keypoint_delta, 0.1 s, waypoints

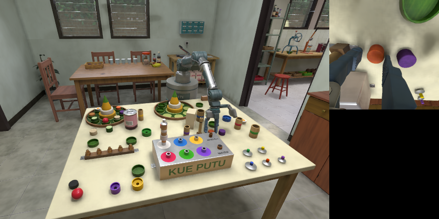R 353 661 988, 7 96 -26, 100 -7 2, 54. Base. Camera 694, 1 45 89, 100 -1 0

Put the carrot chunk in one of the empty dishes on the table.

R496503501520498499488499499 B500499500
